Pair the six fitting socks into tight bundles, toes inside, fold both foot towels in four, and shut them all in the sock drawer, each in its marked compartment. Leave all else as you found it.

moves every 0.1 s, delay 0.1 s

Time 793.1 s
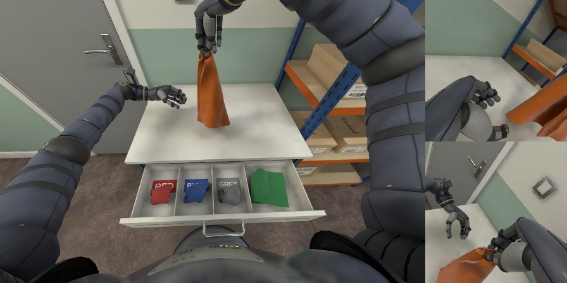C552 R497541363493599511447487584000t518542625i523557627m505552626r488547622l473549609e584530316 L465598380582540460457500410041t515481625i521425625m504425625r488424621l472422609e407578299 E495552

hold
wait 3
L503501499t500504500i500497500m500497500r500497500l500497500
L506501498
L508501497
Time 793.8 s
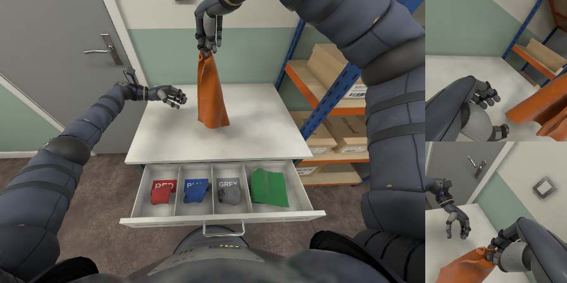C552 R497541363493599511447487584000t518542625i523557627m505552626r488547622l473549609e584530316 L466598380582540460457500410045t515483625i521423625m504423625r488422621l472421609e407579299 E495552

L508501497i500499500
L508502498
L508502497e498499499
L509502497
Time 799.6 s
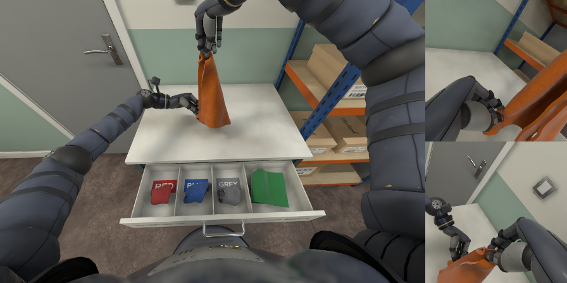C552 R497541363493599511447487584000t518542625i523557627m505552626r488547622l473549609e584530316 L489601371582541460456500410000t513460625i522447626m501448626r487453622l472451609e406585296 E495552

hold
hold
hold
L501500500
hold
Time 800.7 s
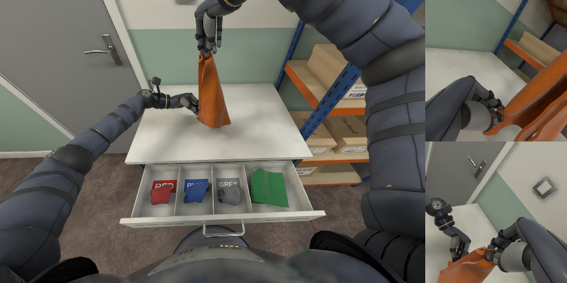C552 R497542363493599511447487584000t518542625i523557627m505552626r488547622l473549609e584530316 L489602371582541460456500410000t513460625i522447626m501448626r487453622l472451609e406585296 E495552

hold
hold
hold
hold
hold
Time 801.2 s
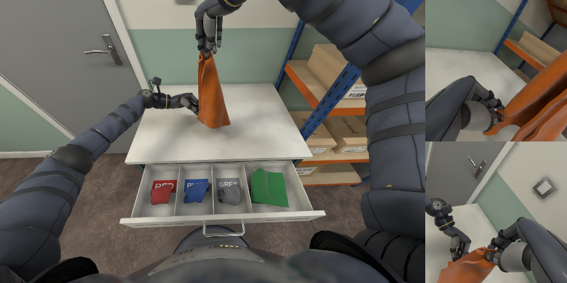C552 R497542363493599511447487584000t518542625i523557627m505552626r488547622l473549609e584530316 L489602371582541460456500410000t513460625i522447626m501448626r487453622l472451609e407585296 E495552

hold
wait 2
R501499502501501500500 L496498501500499501500
R501499503501502500500 L491496502501498502500
R501499504500503500500 L489495503501497503500e490491498
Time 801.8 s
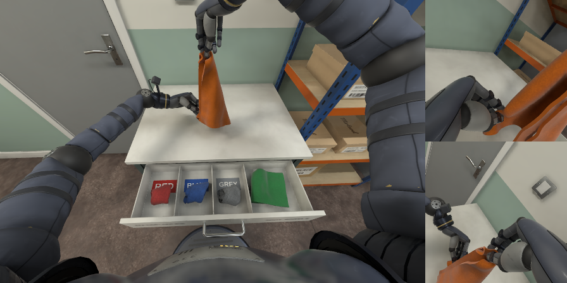C552 R497541363493599512448486584000t518542625i523557627m505552626r488547622l473549609e584530316 L487601372582543462458500409000t513460625i522447626m501448626r487453622l472451609e405584296 E495552

R500500505500503500500 L489495503501497503500e490491498
R500500505500503500500 L488494504501497503500e491492498
R501500505500504501500 L488494504501497503500
R502499505500504501500 L487493504501496503500
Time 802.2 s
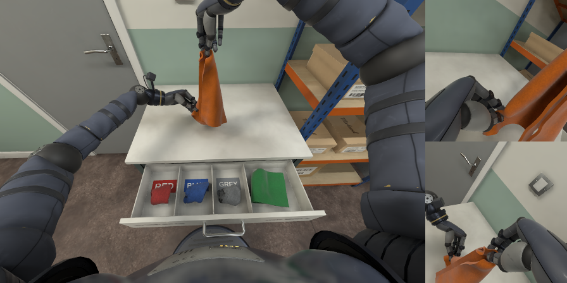C552 R497541366493599512453486587000t518542625i523557627m505553626r488547622l473549609e583529316 L482599374582547466462499407000t513460625i522447626m501448626r487453622l472451609e401580295 E495552

R501499505500504500500e499495499 L487492503502496503500
R500499506500504500500 L486492503502496504500
R501499506501504500500 L485493503501496504500
R501500506500504500500 L485493503501496504500
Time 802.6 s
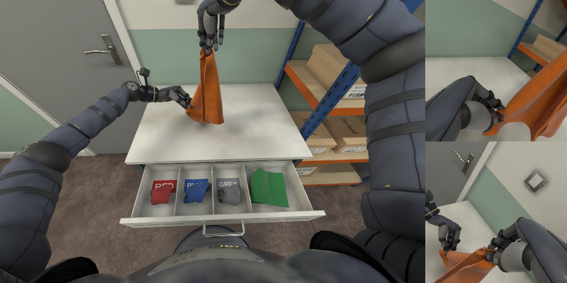C552 R498541368494599513459485590000t518542625i523557627m505553626r488547622l473549609e582528316 L476596375581552473468500405000t513460625i522447626m501448626r487453622l472451609e397577293 E495552

R501500506500504500500 L485492503501497504500
R501500506500504500500 L485491503501497505500
R501500506500505500500 L486491502502497505500
R500500507500505500500 L486491502502496505500
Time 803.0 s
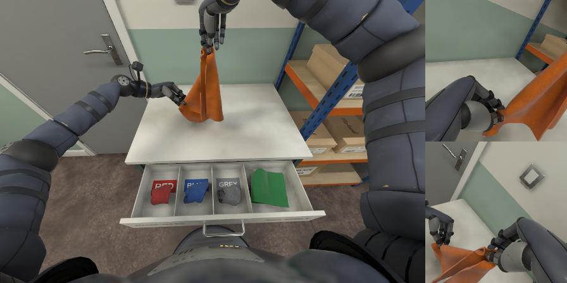C552 R498541371494599513465486592000t517542625i523557627m505553626r488547622l473549609e580527317 L469592377578558478473500404000t512460625i522447626m501447626r487453622l472451609e393572291 E495552

R500500506500504500500 L485491503501496506500
R501500506500504500500 L485491503501497506500
R502500506501505500500 L486491502501497505500
R501500506501505500500 L487491502501497505500
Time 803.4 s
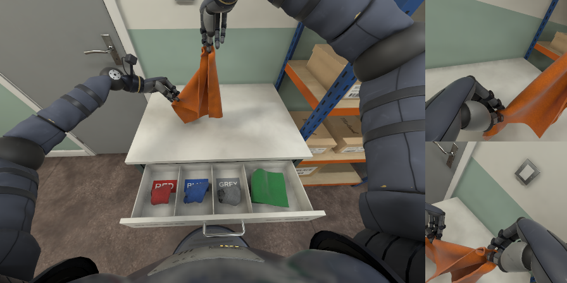C552 R499542374495599514471485595000t517542625i523557627m505553626r488547622l473549609e579527317 L463589378574565483478499402000t512460625i522447626m501447626r487453622l472451609e390568290 E495552

R500500506500504500500 L487492502501497505500e493487496
R500500506500504500500 L487492501501497504500
R500500505500504500500 L488492501501498504500
R500500505500504500500 L488492502501498505500
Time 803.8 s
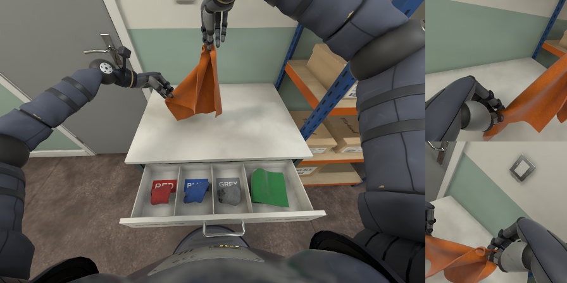C552 R499541377496599514477485596000t517542625i523557627m505553626r488547622l473549609e576526317 L457585379570570487482499402000t512460625i522447626m501447626r487453622l472451609e387563288 E495552

R501500505500504499500 L489492502501497504500
R501500504500503499500 L490493501501497504500
R500500504500503500500 L492494500501498503500
L495497500
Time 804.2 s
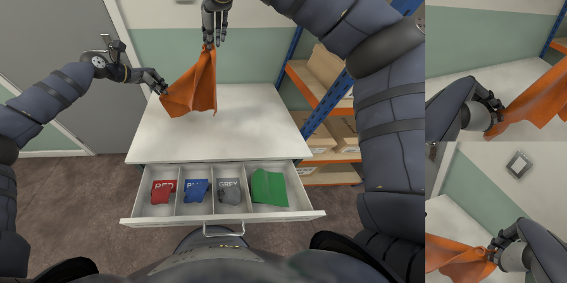C552 R499542379497599514482486597000t517542625i523557627m505553626r488547622l473549609e574526318 L453582380567574491486500401000t512460625i522447626m501447626r487453622l472451609e386560287 E495552

L498499500500500501500
hold
hold
hold
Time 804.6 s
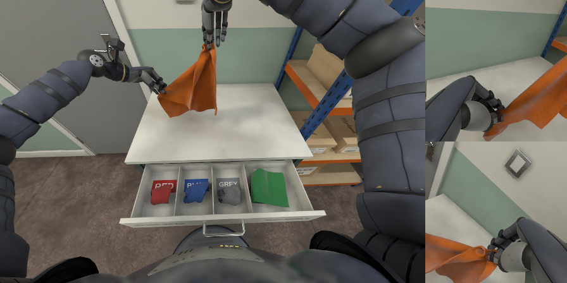C552 R499542379497599514482486597000t517542625i523557627m505553626r488547622l473549609e574526318 L452582380566574491486500401000t512460625i522447626m501447626r487453622l472451609e385559287 E495552

hold
hold
hold
hold
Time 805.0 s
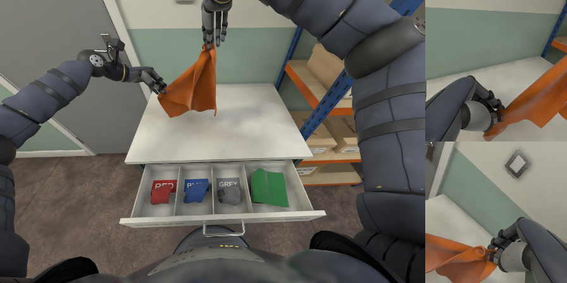C552 R499542379497599514482486597000t517542625i523557627m505553626r488547622l473549609e574526318 L452582380566574491486500401000t512460625i522447626m501447626r487453622l472451609e386559287 E495552

hold
R502501504500498500500 L500498503500499501500
R504503508501496500500 L501497506500498502500
R506504510501495500500 L501497508501498503500
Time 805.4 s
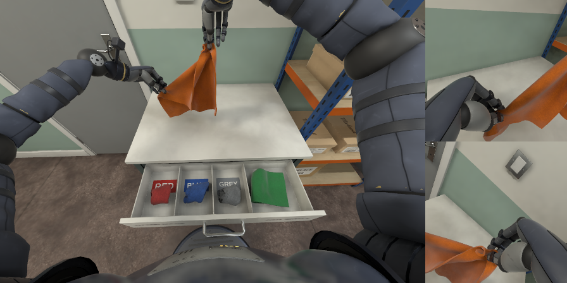C552 R499542381497599515479485597000t517542625i523557627m505553626r488547622l473549609e575527318 L452581381565575491488500401000t512460625i522447626m501447626r487453622l472451609e387558288 E495552

R506504510500494500500 L501497508501498504500
R506504511500494500500 L501497508500498504500
R506504511501494501500 L501497509500498503500
R506505512501493501500 L501497510501498503500
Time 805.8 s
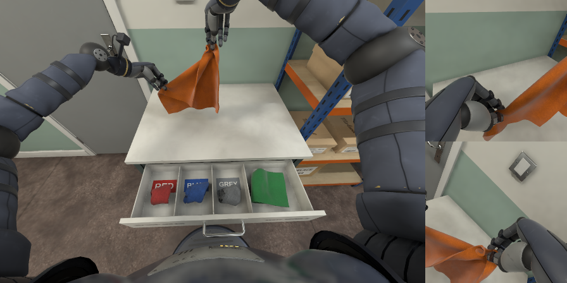C552 R502544386495599515471484594000t517542625i523557627m505553626r488547622l473549609e577530318 L452580385562578494490500400000t512460625i522447626m501447626r487453622l472451609e389556291 E495552

R506505512501493500500e505504500 L501497510501498504500
R507505512501493500500 L501497510500498504500
R507505513501492500500 L501497510501498504500
R507506513501492500500 L502499511501497504500
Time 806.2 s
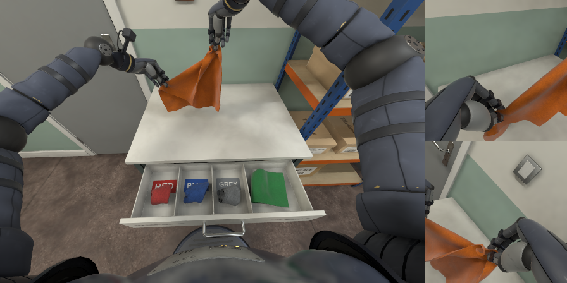C552 R504547391493599515460483590000t518542625i523557627m505553626r488547622l473549609e579533319 L452580390557582496493500400000t512460625i522447626m501447626r487453622l472451609e392554294 E495552

R507506513501492501500 L502499511501497504500
R507506513501492501500 L502499511502496504500
R507506513501492501500 L502500511503496504500
R507505513501492500500 L502500510504496504500
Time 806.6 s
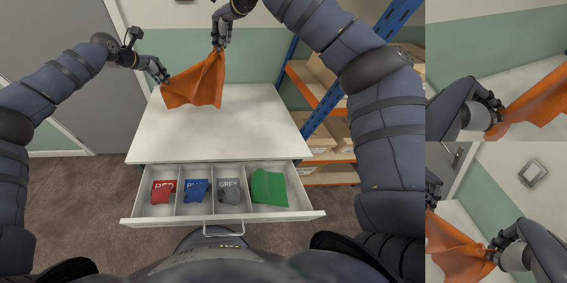C552 R507549397490598516449481584000t518542625i523557627m505553626r488547622l473549609e579536319 L453580395552585501498502400000t512460625i522447626m501447626r487453622l472451609e396552297 E495552

R508507513500492500500e498503501 L501500510504496503500e504493503
R507506512501492501500e498506502 L502500510504496503500
R507505511501492501500 L502500510504496504500
R507505511501492500500 L502500509504496503500
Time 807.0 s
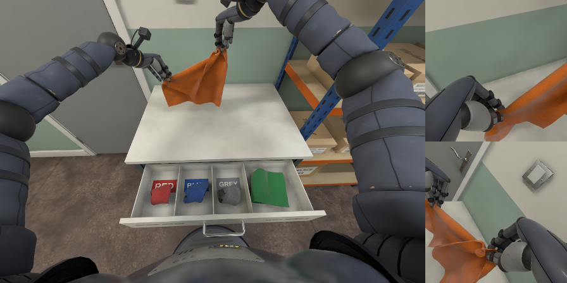C552 R510552403488598515440481577000t518542625i523557627m505553626r488547622l473549609e578539320 L454579400547588509504508400000t512460625i522447626m501447626r487453622l472451609e398549298 E495552

R506506511501492500500 L501501509503496503500
R506505510501493500500 L502501508503496503500
R506505510500494500500 L502501508503497503500
R506505509500494500500 L502501508503497502500
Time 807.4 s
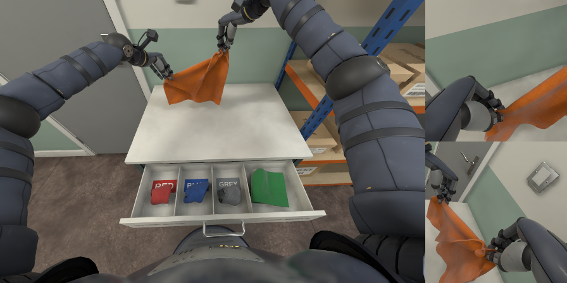C552 R513555407486598514432480570000t518542625i523557627m505552626r488547622l473549609e574541321 L455580404543589516509513401000t512460625i522447626m501447626r487453622l472451609e400549300 E495552

R505504508501495501500 L501501507503497502500
R503502504501497501500 L500501504
hold
R501499500
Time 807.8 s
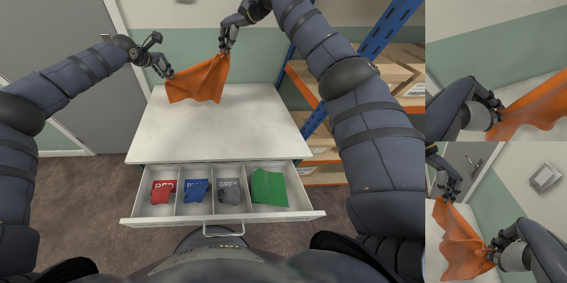C552 R514556409484598514428479566000t518542625i523557627m505552626r488547622l473549609e573542322 L455580406541589519511516402000t512459625i522447626m501447626r487453622l472451609e402549301 E495552

hold
hold
hold
hold
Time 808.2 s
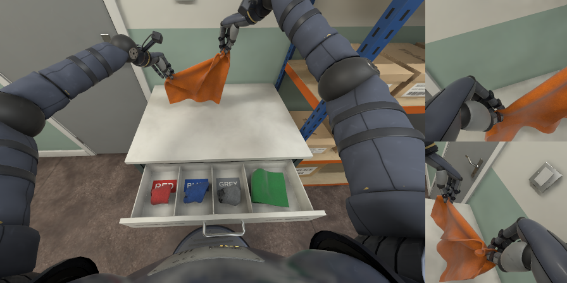C552 R514556410484598514428479566000t518542625i523557627m505552626r488547622l473549609e572542322 L455580406541589519511516402000t512459625i522447626m501447626r487453622l472451609e402549301 E495552

hold
hold
hold
hold
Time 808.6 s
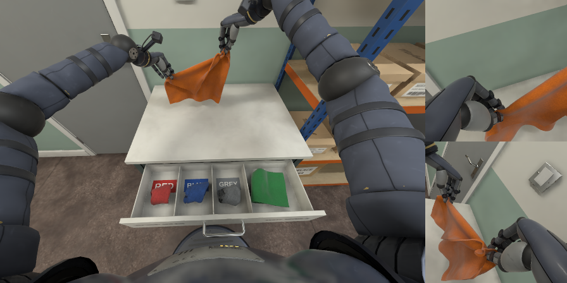C552 R514556410484598514428479566000t518542625i523557627m505552626r488547622l473549609e573542322 L455580406541589519511516402000t512459625i522447626m501447626r487453622l472451609e402549301 E495552

hold
hold
hold
hold
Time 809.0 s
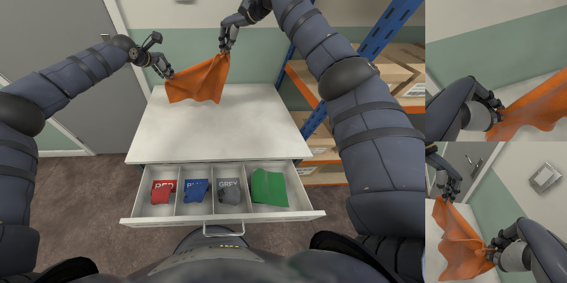C552 R514556410484598514428479566000t518542625i523557627m505552626r488547622l473549609e573542322 L455580406541589519511516402000t512459625i522447626m501447626r487453622l472451609e402549301 E495552

hold
hold
hold
hold
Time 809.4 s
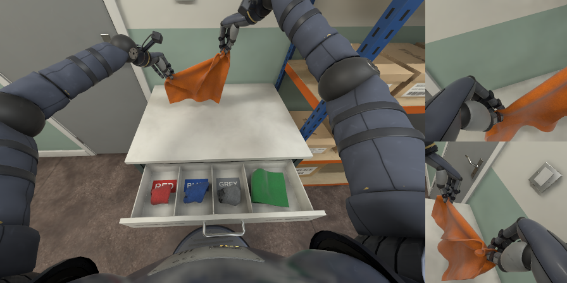C552 R514556410484598514428479566000t518542625i523557627m505552626r488547622l473549609e573542322 L455580406541589519511516402000t512459625i522447626m501447626r487453622l472451609e402549301 E495552

hold
hold
hold
hold
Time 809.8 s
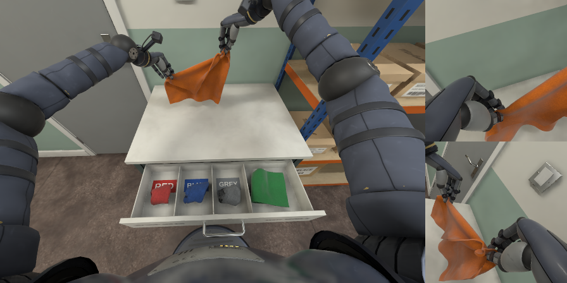C552 R514556410484598514428479566000t518542625i523557627m505552626r488547622l473549609e573542322 L455580406541589519511516402000t512459625i522447626m501447626r487453622l472451609e402549301 E495552

hold
hold
hold
hold
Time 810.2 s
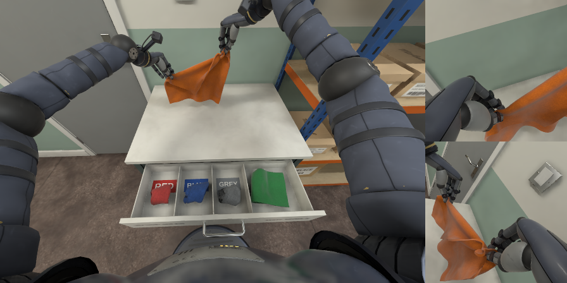C552 R514556410484598514428479566000t518542625i523557627m505552626r488547622l473549609e573542322 L455580406541589519511516402000t512459625i522447626m501447626r487453622l472451609e402549301 E495552

hold
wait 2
R500500499
R500504497 L499505498
R500509496500500499500 L499510497
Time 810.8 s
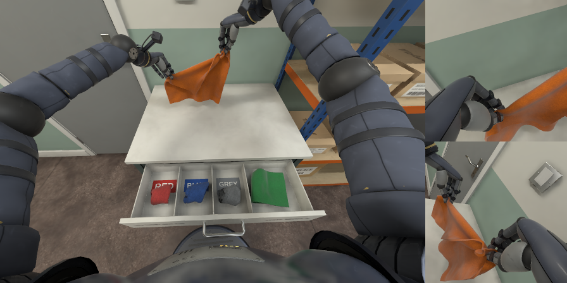C552 R514557409484598514428479566000t518542625i523557627m505552626r488547622l473549609e573542322 L455581406541589519511516402000t512459625i522447626m501447626r487453622l472451609e401549301 E495552

R499511495 L498512496
R498511493 L498511495
R499510492 L498510494
R499508492 L498509493
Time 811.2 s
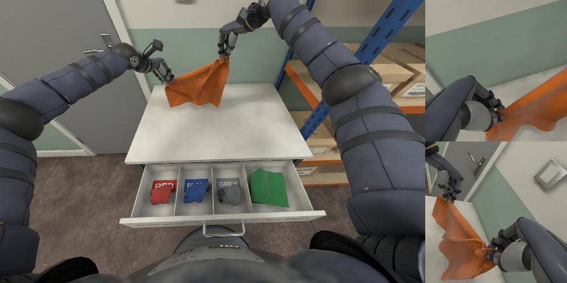C552 R513562406485598514428479566000t518542625i523557627m505552626r488547622l473549609e578546321 L454586404541589519511516402000t512459625i522447626m501447626r487453622l472451609e399551299 E495552

R499507491 L498508493500499501500
R499506490 L498507492
R499505489499501500500 L498505491
R498504488e511501496 L498505490501500501500
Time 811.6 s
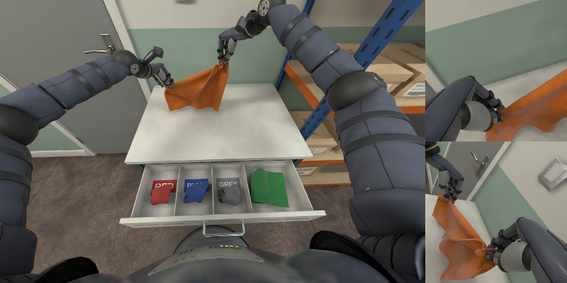C552 R512565402485598514429479567000t518542625i523557627m505552626r488547622l473549609e582548320 L453589400540589520512516402000t512459625i522447626m501447626r487453622l472451609e396552297 E495552

R498503486500501500500e513500496 L498504488e491497492
R498502485 L498504487501500501500e490498493
R498503484500501500500 L498503487501499502500e490500493
R498504484 L498505487i497523489e491501493
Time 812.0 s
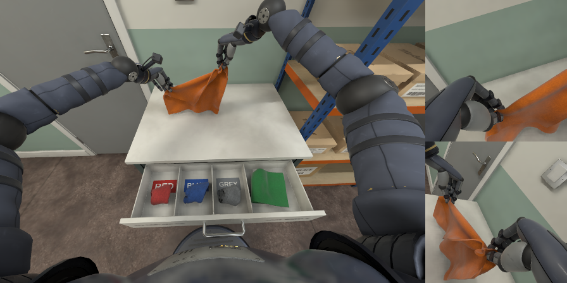C552 R511566396485598515430479568000t518542625i523557627m505552626r488547622l473549609e588549318 L452591395538590521512518402000t512459625i522447626m501447626r487453622l472451609e392552294 E495552

R498504485500501500500 L498504488501500501500
R498504484500502500500 L498504489501500501500
R498504484500503499500 L498505489
R498505484499503499500 L498505489501500501500
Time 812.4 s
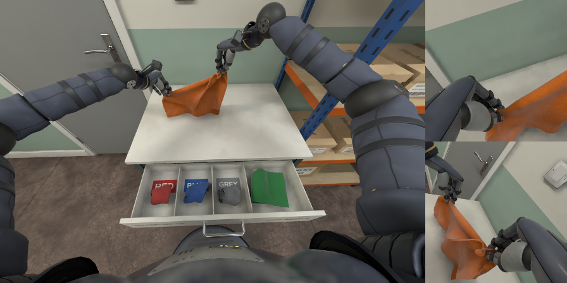C552 R510568389486598515432479570000t518542625i523557627m505552626r488547622l473549609e592550316 L452593390537590523512519403000t512459625i522447626m501447626r487453622l472451609e388553291 E495552

R498505484499503500500 L498505489501500502500
R497505484500503500500 L498505490
R498506484500503500500 L498505490500499501500
R498506484500503500500 L498505490501499501500
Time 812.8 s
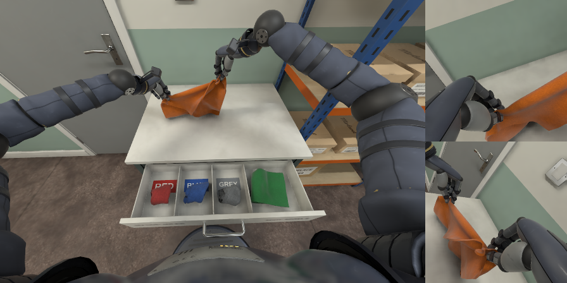C552 R509571382487598516436479574000t518542625i523557627m505553626r488547622l473549609e596551314 L451596386535591524512521403000t512459625i522447626m501447626r487453622l472451609e386554288 E495552

R498506483500502500500 L498506490501500501500
R498506483500503500500 L498506490500500502500
R498507484500503500500e505498497 L498505490
R498507485499503500500 L498505491501500501500
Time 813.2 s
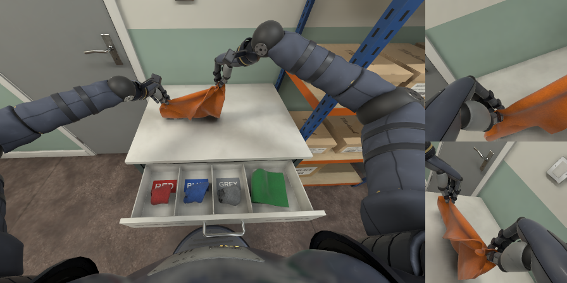C552 R508574375487598517439479576000t518542625i523557627m505553626r488547622l473549609e599552313 L450598382533591525513522403000t512459625i522447626m501447626r487453622l472451609e383556285 E495552

R498507485499503500500 L498506491501500501500
R497508485500503499500 L498506491500500502500
R497509485500504499500 L498506491
R498510485500504500500 L498507491501500502500e496499495
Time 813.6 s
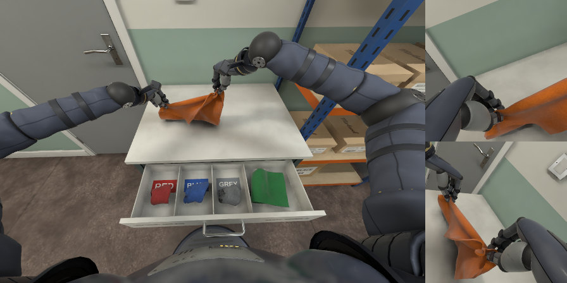C552 R507577369488598517443480580000t518542625i523557627m505553626r488547622l473549609e600553312 L449601378531592525512523403000t512459625i522447626m501447626r487453622l472451609e381557283 E495552

R498510486500504500500 L498507492
R498511486500504500500 L498506492500500501500
R497511486500504500500 L498507492500499502500
R497511487500504500500 L498507492
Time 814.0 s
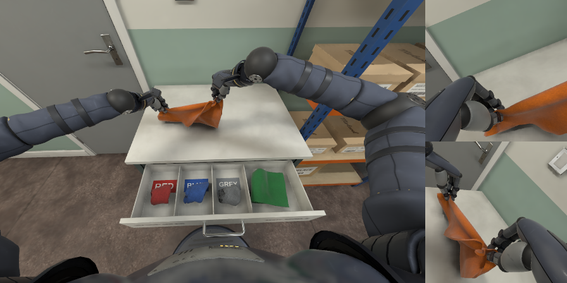C552 R506582363489598518448479583000t518542625i523557627m505553626r488547622l473549609e601555311 L448604374529592526512524404000t512459625i522447626m501447626r487453622l472451609e380558281 E495552

R497512487499504499500 L499507492500500502500
R497513487499504499500 L498506492
R498513487500503500500 L498506493500500501500
R498512488500503500500 L498507493500500502500
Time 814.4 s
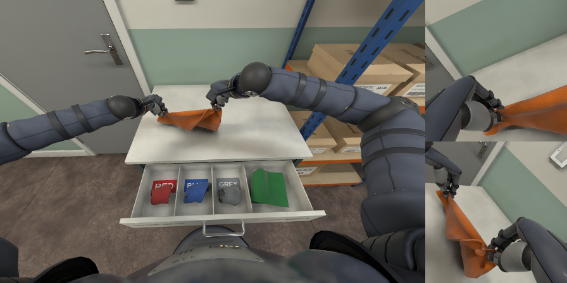C552 R505588357490598518453479586000t518542625i523557627m505553626r488547622l473549609e601558312 L448607371527593526512524404000t512459625i522447626m501447626r487453622l472451609e379559279 E495552

R498512488500504500500 L499507493
R497512488500504500500 L498506493500500501500
R498513489500504499500 L498506494501500501500
R498513490500504499500 L498506494501500502500
